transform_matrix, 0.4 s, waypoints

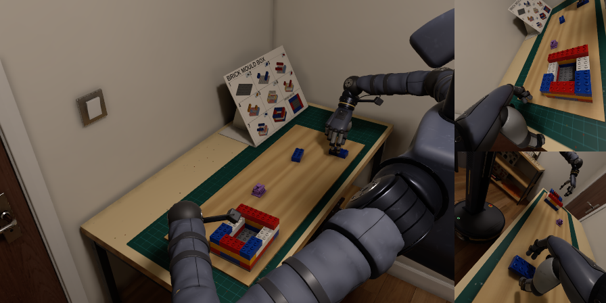R 488 -445 47, 0 0 -100, -11 99 0, 46, tips 15 16 124, 24 77 125, 7 77 125, -10 40 67, -21 39 59. L 480 280 106, 0 0 -100, -77 64 0, 76, tips 15 -1 124, 24 -92 126, 6 -92 125, -10 -40 66, -22 -39 60. Camera -77 727 852, 58 -60 -55, -73 -68 -4
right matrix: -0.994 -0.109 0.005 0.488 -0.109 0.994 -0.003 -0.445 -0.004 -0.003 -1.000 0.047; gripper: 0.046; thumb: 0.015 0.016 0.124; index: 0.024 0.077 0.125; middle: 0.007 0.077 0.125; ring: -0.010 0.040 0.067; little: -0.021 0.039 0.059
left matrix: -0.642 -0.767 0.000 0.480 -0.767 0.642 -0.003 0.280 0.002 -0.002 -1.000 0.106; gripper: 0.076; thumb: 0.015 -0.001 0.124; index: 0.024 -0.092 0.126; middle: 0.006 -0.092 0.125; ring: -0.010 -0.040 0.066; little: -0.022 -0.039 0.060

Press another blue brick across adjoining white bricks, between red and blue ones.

right matrix: -0.994 -0.110 0.004 0.488 -0.110 0.994 -0.002 -0.444 -0.003 -0.003 -1.000 0.030; gripper: 0.031; thumb: 0.015 0.024 0.124; index: 0.024 0.069 0.125; middle: 0.007 0.069 0.125; ring: -0.010 0.040 0.066
left index: 0.024 -0.092 0.125; little: -0.021 -0.039 0.060
